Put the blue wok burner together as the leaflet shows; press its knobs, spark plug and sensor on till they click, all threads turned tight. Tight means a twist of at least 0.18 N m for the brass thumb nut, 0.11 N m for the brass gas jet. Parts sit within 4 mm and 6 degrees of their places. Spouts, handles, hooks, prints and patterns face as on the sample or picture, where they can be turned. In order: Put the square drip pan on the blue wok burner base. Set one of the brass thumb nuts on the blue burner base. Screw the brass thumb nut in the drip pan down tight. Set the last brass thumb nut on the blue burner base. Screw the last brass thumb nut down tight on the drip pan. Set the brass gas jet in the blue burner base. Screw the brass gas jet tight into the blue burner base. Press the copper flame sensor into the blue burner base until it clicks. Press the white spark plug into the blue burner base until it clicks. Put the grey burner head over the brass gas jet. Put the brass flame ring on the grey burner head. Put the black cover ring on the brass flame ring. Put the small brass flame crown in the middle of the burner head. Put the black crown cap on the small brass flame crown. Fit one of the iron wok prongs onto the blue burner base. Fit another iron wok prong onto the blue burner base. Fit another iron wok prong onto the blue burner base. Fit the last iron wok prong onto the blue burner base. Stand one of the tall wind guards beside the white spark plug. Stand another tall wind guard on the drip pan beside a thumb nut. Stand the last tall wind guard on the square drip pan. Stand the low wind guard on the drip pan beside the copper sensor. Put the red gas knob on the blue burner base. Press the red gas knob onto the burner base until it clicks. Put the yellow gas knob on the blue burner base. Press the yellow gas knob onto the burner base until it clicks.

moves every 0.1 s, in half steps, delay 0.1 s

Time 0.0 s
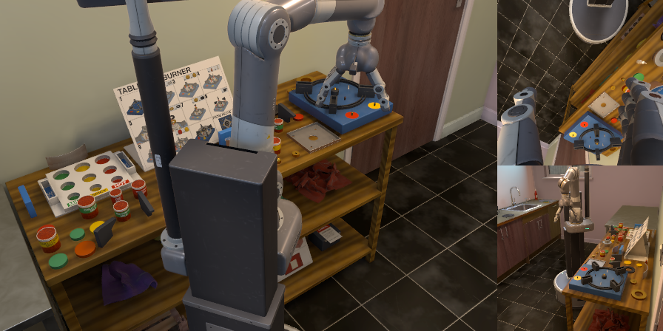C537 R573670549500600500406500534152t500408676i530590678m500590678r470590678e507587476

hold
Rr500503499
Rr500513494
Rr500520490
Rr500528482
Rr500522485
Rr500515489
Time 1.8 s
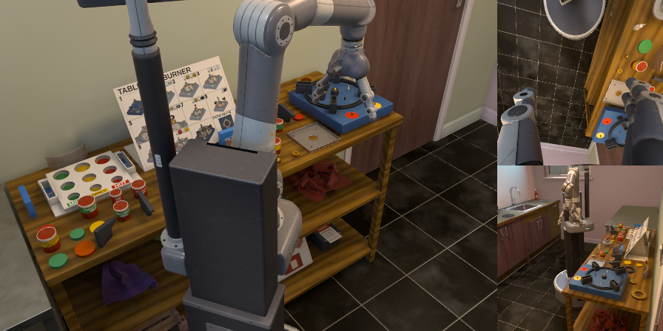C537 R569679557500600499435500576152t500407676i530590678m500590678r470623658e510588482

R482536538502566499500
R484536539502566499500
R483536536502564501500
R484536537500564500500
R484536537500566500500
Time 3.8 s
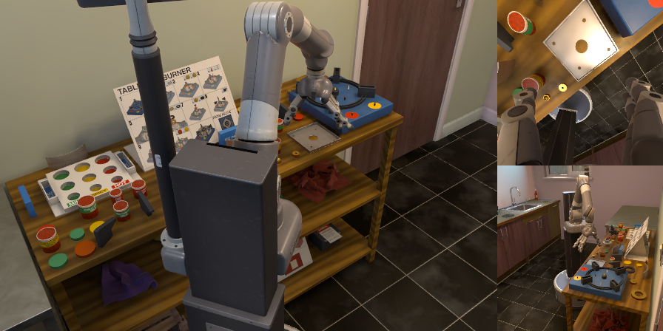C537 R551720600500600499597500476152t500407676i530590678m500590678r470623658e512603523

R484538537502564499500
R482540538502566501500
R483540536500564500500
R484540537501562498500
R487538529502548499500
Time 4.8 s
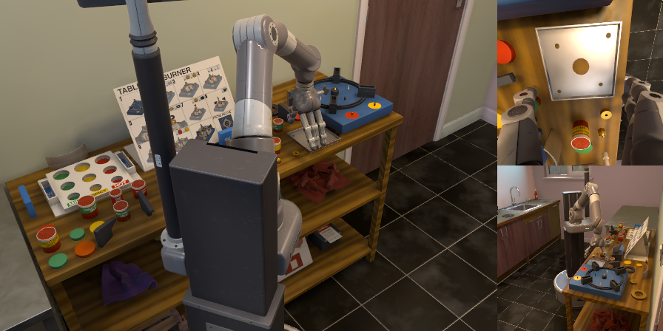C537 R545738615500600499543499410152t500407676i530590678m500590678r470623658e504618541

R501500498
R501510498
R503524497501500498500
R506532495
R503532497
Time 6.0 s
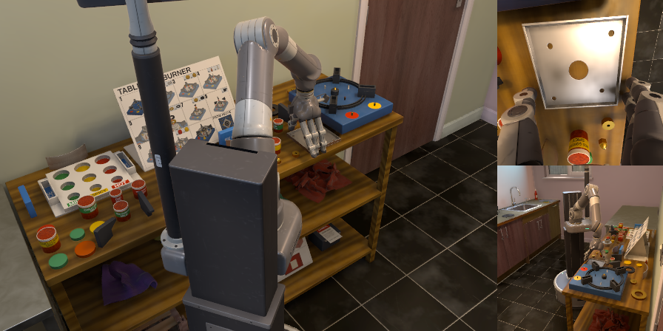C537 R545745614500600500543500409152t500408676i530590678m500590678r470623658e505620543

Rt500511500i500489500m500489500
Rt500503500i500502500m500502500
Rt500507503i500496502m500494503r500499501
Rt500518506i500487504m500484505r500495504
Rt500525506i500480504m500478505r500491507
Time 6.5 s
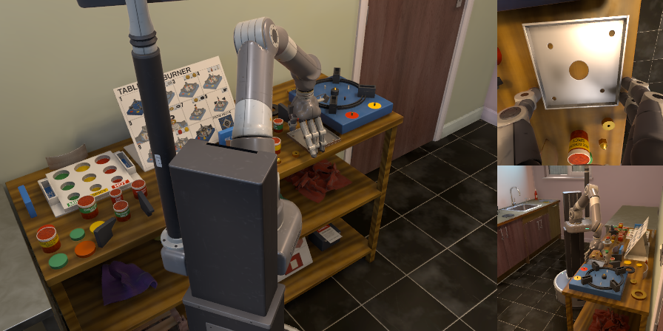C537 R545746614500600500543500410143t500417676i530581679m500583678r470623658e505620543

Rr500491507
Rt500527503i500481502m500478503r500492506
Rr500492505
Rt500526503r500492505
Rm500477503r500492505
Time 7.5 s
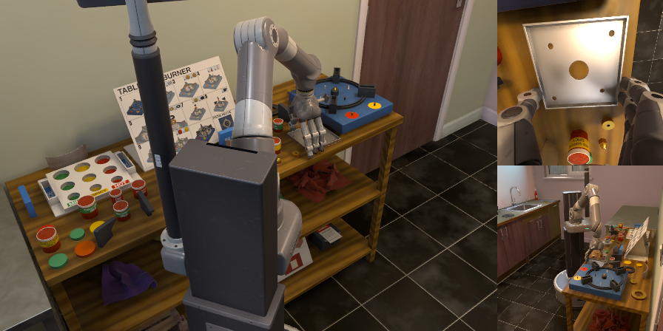C537 R545745614500600501542500409139t500419677i530577679m500581679r470600675e505620543

hold
hold
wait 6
R504486489
R510470474500502500500
R515448457500506500500
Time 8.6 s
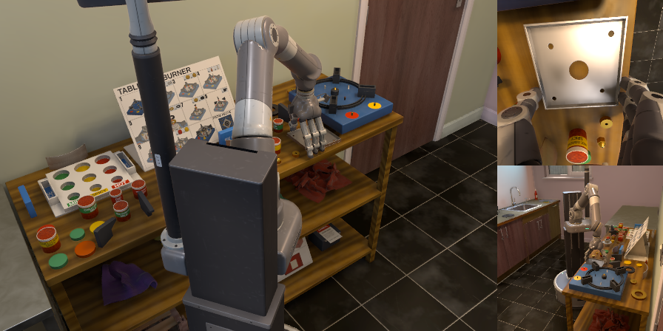C537 R546744613500600500542500409139t500419677i530577679m500581678r470599675e505619542

R519434445500508500500
R520424441500508500500
R521422437500508500500
R521424437498510499500
R521426437498510499500
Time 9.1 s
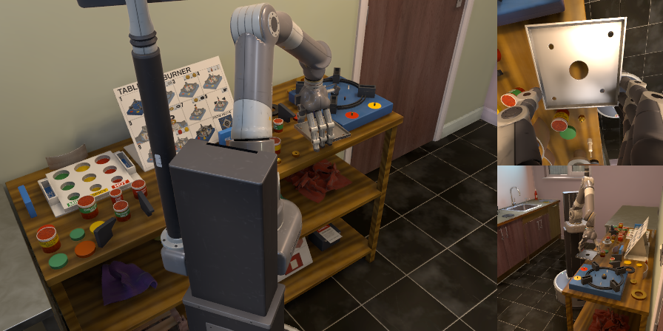C537 R551725597500600501536501407139t500419677i530577679m500581678r470599675e504606528

R521428439498508499500
R519432443498508499500
R515446457
R511462472500504500500
R506480487
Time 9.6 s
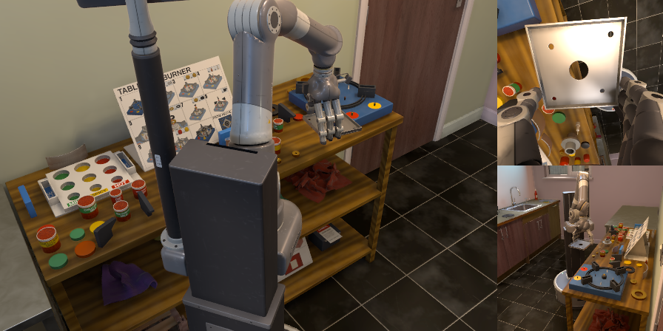C537 R555709583500600501529501404139t500419677i530577679m500581678r470599675e504596511

hold
hold
R500500500
B499500500
B490500500
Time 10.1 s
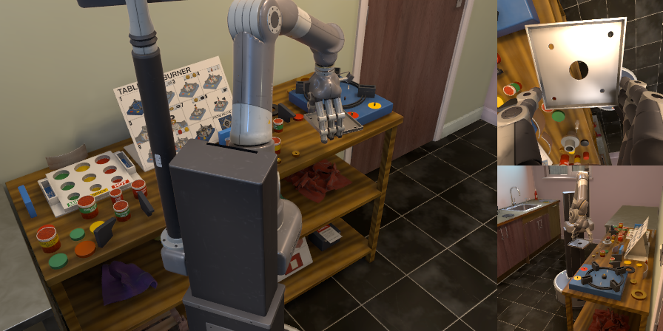C537 R556707582500600500528501404139t500419677i530577679m500581678r470599675e504595509

B476500500
R498494493501500498500 B465500500
B463500500
R500498500 B472500500
B488500499
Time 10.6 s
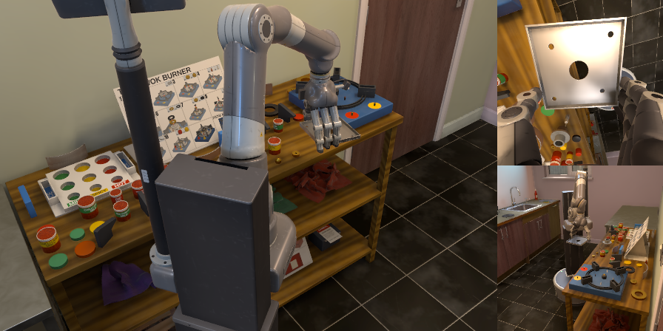C537 R551707567500600500528500404139t500419677i530577679m500581678r470599675e500595496

B499500492
B502500481
R502498499 B501500468
B500500456
R502498499 B499500446
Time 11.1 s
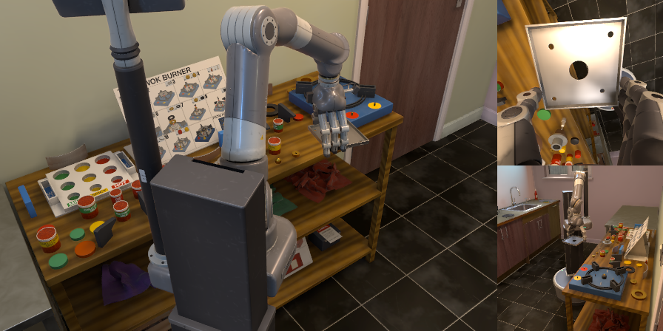C537 R559707562500600500521500402139t500419677i530577679m500581678r470599675e502595493

R502498499 B500500437
B500500431
R502498499 B500500427
B500500425
B500500426
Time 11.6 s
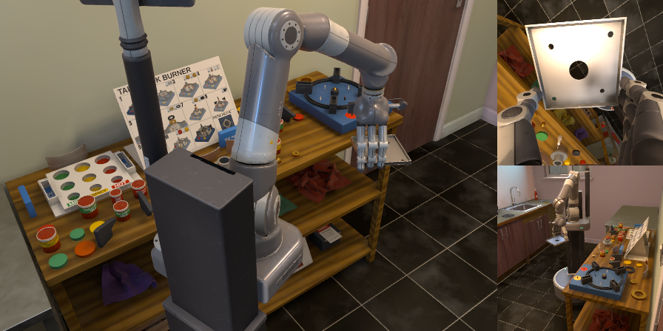C537 R588707540500600500496500400139t500419677i530577679m500581678r470599675e514595489

B500500429
B500500433
B500500439
Rt500525504i500480503r500501499 B500500448
B500500459
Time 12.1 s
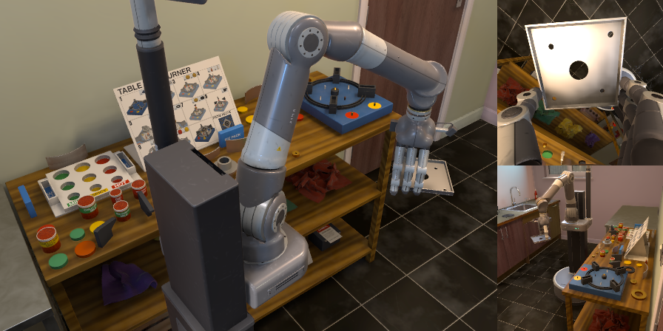C537 R609707514500600500473500404139t500419677i530577679m500581678r470599675e526595481

R498498501 B500500471
Ri500481503r500498500 B500500484
R499498504 B501500495
Rr500496501 B505500500
R499498502 B511500501
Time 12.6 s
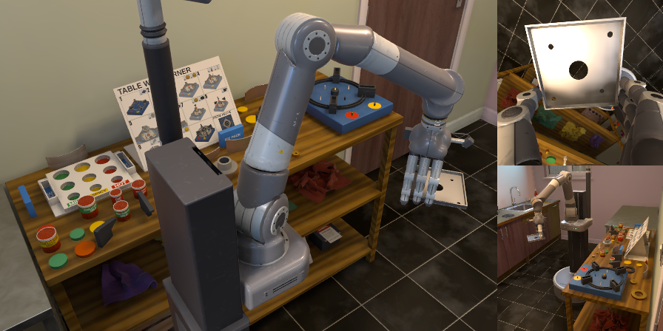C537 R615707503500600500463500407139t500418677i530577680m500580678r470597675e530595477

B519500500
B526500500
B532500500
B537500500
B543500500
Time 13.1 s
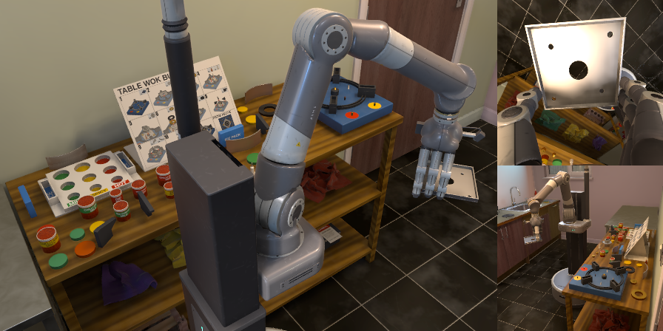C537 R626707510500600500464500407139t500418677i530577680m500580678r470595676e539595483

B549500500
B554500500
B558500500
B562500500
B565500500
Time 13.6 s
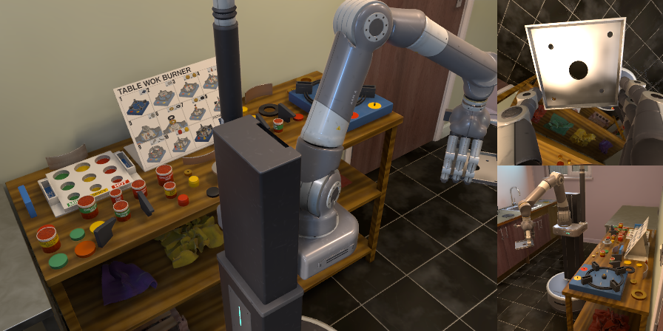C537 R651707526500600500464500407139t500418677i530577680m500580678r470595676e563595498

B567500500
B569500500
B571500500
B572500499
B572500499
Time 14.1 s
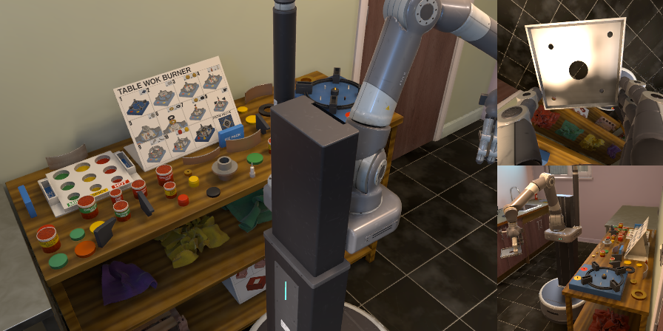C537 R683707546500600500463500407139t500418677i530577680m500580678r470595676e594595518

B571500500
B570500500
B568500500
B565500500
B562500500
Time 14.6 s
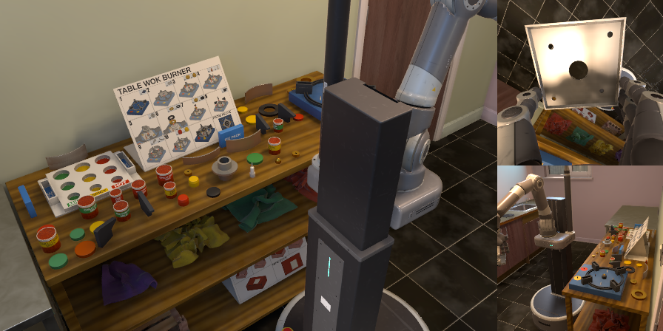C537 R716708567500600500463500407139t500418677i530577680m500580678r470595676e627595539

B558500500
B554500500
B549500499
B544500499
B538500500
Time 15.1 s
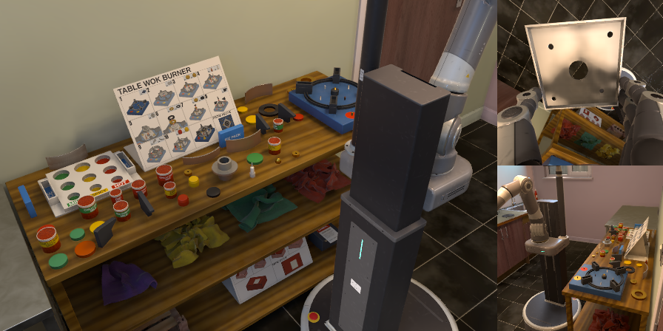C537 R741708583500600500463500407139t500418677i530577680m500580678r470595676e654595556

B532500500
B525500500
B519500500
B512500500
B506500500
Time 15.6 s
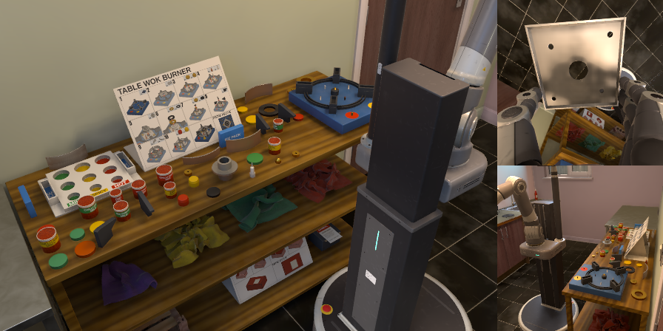C537 R754708591500600500463500407139t500418677i530577680m500580678r470595676e668595564

B501500503
B500500508
B500500515
B500500523
R499498502 B500500530
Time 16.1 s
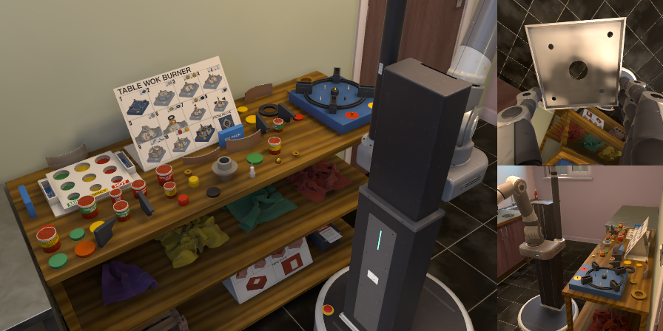C537 R752707595500600500466500406139t500418677i530577680m500580678r470595676e668595566

B500500535
B500500541
B500500547
B500500553
R498498501t500524504i500481503m500477504r500500501 B500500558
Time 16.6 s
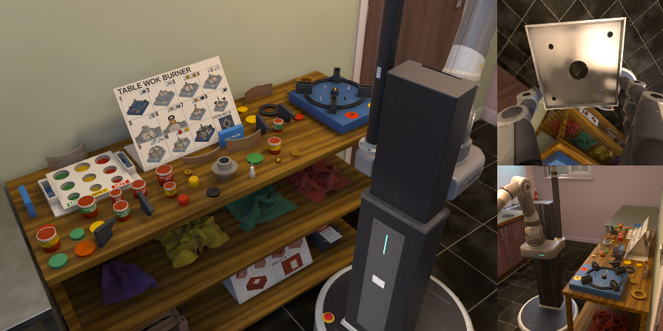C537 R740707613500600500481500402139t500418677i530577680m500580678r470595676e662595571

B500500563
B500500567
B500500571
B500500574
B500500577
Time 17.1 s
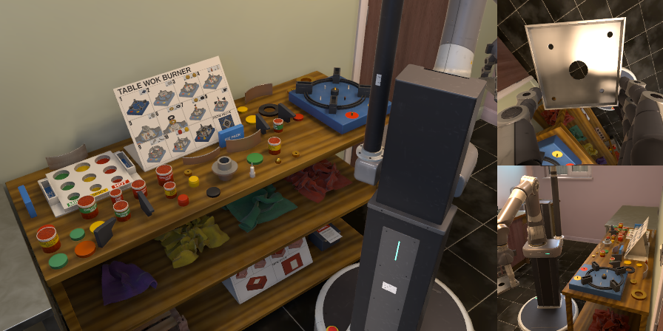C537 R715707639500600500507500400139t500418677i530577680m500580679r470595677e651595578

B500500580
B500500582
B500500582
B500500583
B500500584
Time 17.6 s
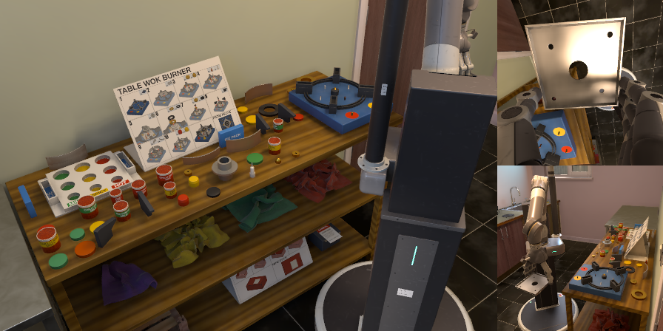C537 R677707660500600500537500407139t500418677i530577680m500580679r470595677e635595582

B500500583
B500500582
B500500581
B500500579
B500500575
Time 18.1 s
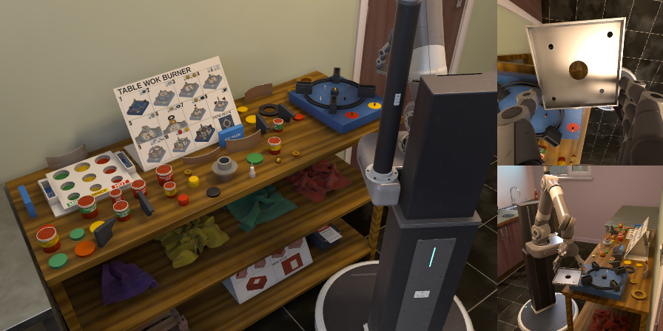C537 R634707668500600500564500423139t500418677i530577680m500580679r470595677e618595581

B500500572
B500500569
B500500564
B500500559
B500500555
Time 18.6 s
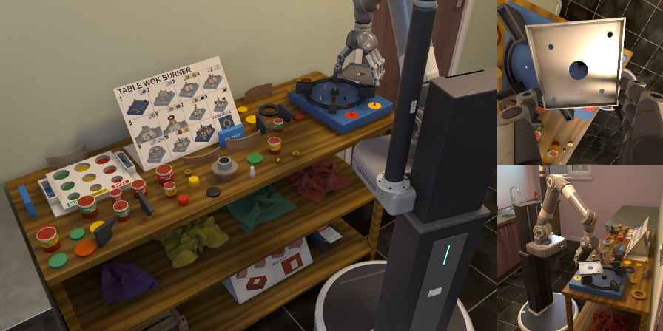C537 R597707665500600500582500442139t500418677i530577680m500580679r470595677e604595576

B500500549
B500500543
R502498501 B500500537
B500500531
R502498501 B500500525
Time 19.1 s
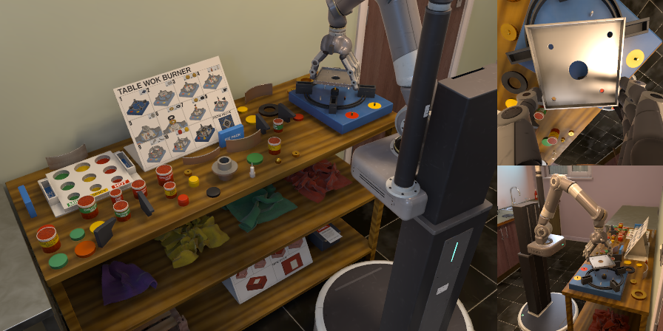C537 R575707657500600500590500457139t500418677i530577680m500580679r470595677e596595571

B500500518
R504498501 B500500511
B501500504
B509500500
B521500499
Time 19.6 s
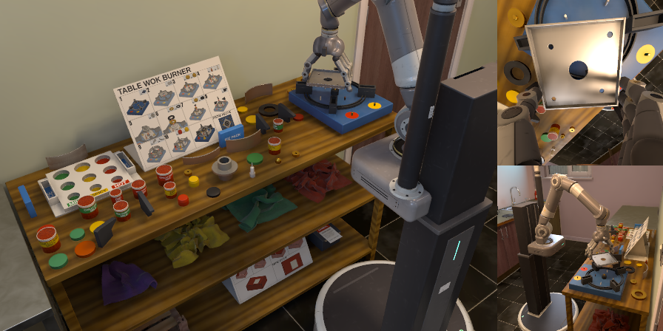C537 R569707655500600500592500462139t500418677i530577680m500580679r470595677e593595569

R497500503 B528500499
B524500499
hold
hold
hold
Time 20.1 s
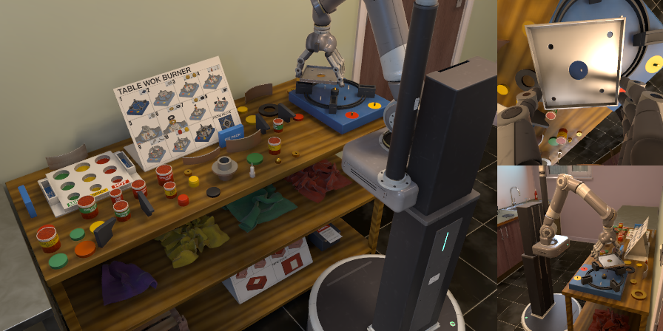C537 R564708664500600500592500461139t500418677i530577680m500580679r470595677e588595578

hold
hold
hold
R502498499
R513508504500498500500
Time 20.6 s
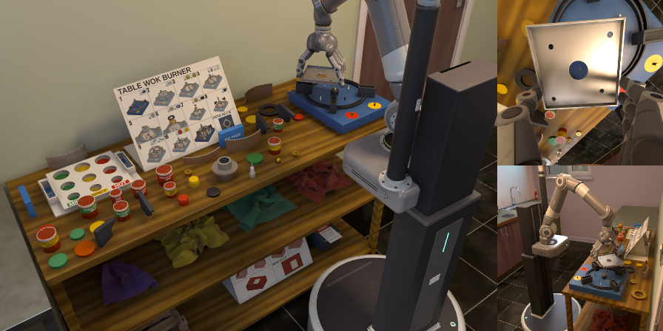C537 R564707663500600500592500461139t500418677i530577680m500580679r470595677e588595578

R527518508500496500500
R544528513502494501500
R553536518502492499500
R555542519502492499500
R549544517502492501500
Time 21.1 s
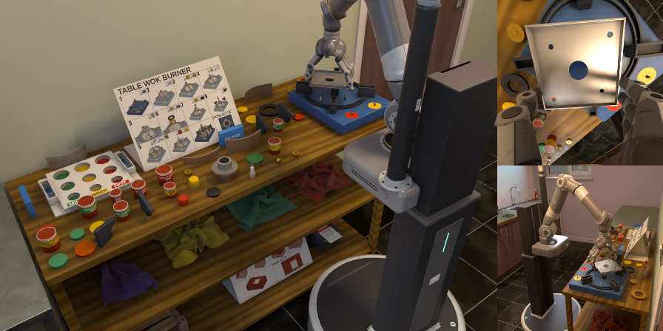C537 R574715667500600500594500467139t500418677i530577680m500580679r470595677e588596581

R534538511
R518528503
R506514500
R502502501
hold
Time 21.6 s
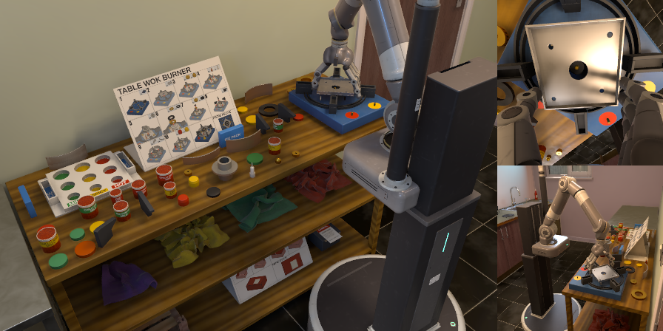C537 R581723668500600501595500469139t500418677i530577680m500580679r470595677e588598587

hold
R500498500502498499500m500476504
R498500501507498498500
R495500503509500497500
R495504503507500496500
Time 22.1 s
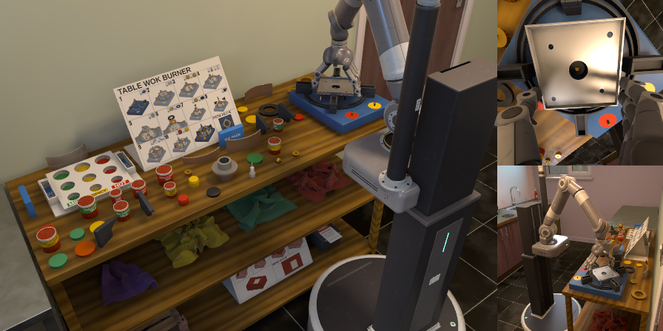C537 R581724669500600503595500470139t500418677i530577680m500580679r470595677e588598586

R498508501
R500508500
R500508500502500501500
R500508500
R500508500
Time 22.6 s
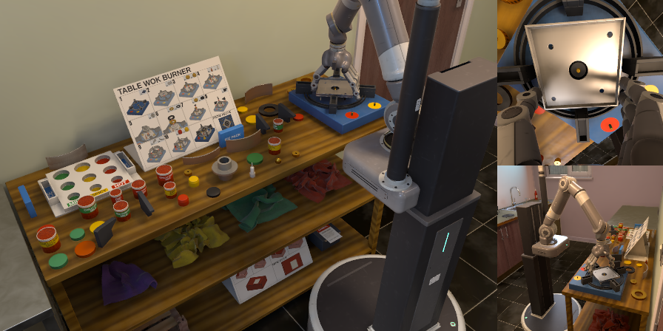C537 R580726669502600506595500470139t500418677i530577680m500580679r470595677e586598586

R500508500
R500508500
R500508500
R502510499
R502510499
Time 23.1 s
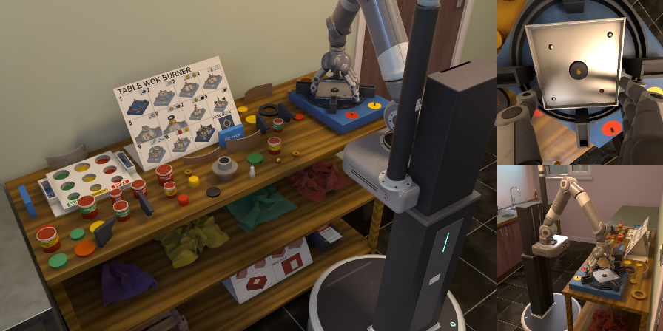C537 R580729669502600506595500470139t500418677i530577680m500580679r470595677e586599587

R500506500
R498502499
hold
hold
R502502501t500520503i500483503m500478504
Rt500516503i500487503m500481504
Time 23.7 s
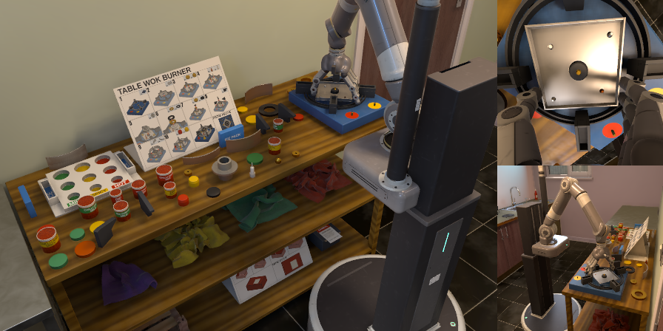C537 R580730669503600506595499470139t500418677i530577680m500580679r470596676e585600588

R500504500t500512502i500489502m500484503
Rt500511502i500492501m500487503
R500504500t500510503i500493501m500489503
R500506500t500510503i500495501
R500506500t500509502m500490502
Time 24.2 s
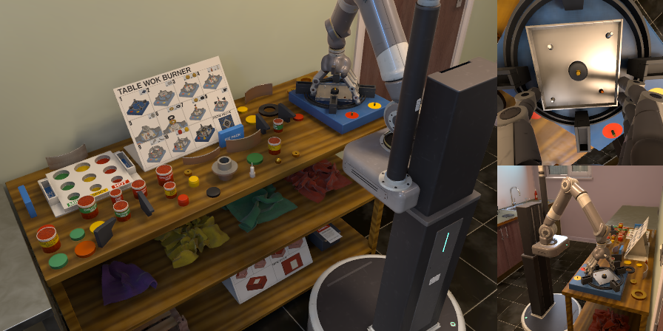C537 R580731669503600505595498470140t500416676i530576680m500579679r470597676e584600589

R500506500i500496501m500491502
Rr500497501
hold
Rm500492502
hold
R502504501t500506502i500497501m500494502
Rt500502500i500499500m500498500r500499501
Rt500499500i500501500m500501500r500499500
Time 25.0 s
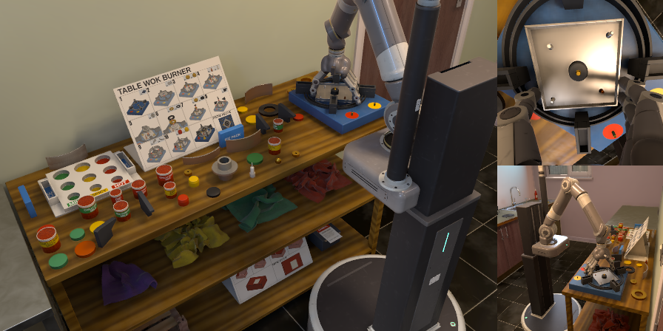C537 R580732669503600505595498470140t500416676i530577680m500580679r470599674e584601589

R500502500t500498500i500502500m500502500r500499500
Rt500498500i500502500r500498501
hold
R500498500m500501500
R500490500r500497502
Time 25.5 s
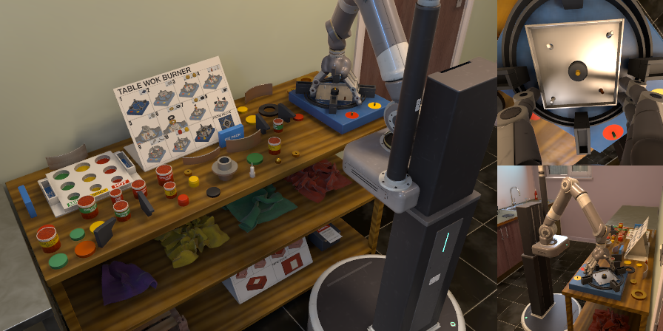C537 R580732669503600506595499470145t500413676i530579680m500582679r470601673e584600589

R500482500m500502500r500496502
R500478500i500501500m500501500r500499500
R500478500i500503499m500502499r500513492
Rt500499500i500504499r500519488
Ri500504498m500502499r500519488
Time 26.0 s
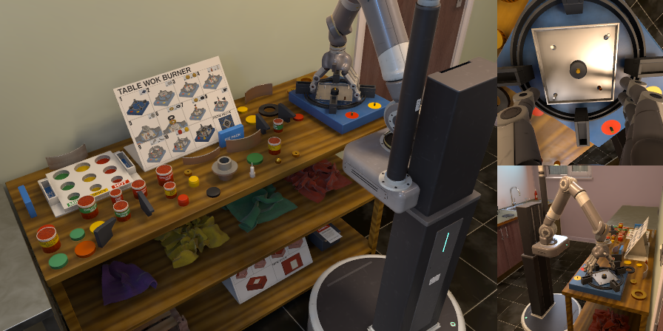C537 R580727669502600506595500470147t500413676i530580680m500583679r470601673e586599586

Ri500504499r500514490
hold
R500496500r500506495
R500478500
R500460500
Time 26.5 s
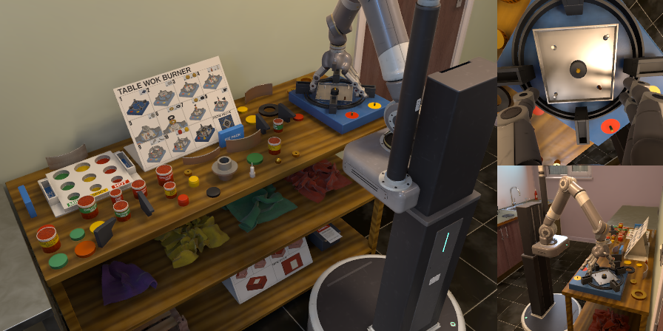C537 R580727669502600506595500470149t500412676i530585678m500585678r470621660e586599586

R500454500
R500460500
R499476502
hold
R500500500
